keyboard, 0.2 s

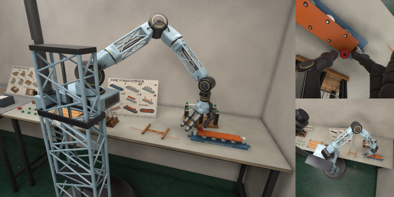R 354 570 1008, 0 100 0, -95 0 -32, 34, tips 0 -30 176, 30 122 159, 0 28 178, -30 121 161. Base. Camera 653, 1 36 93, 100 -2 0

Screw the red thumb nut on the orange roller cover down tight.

> r1 w1 q20 index 0 1 -1 ring 0 1 -1
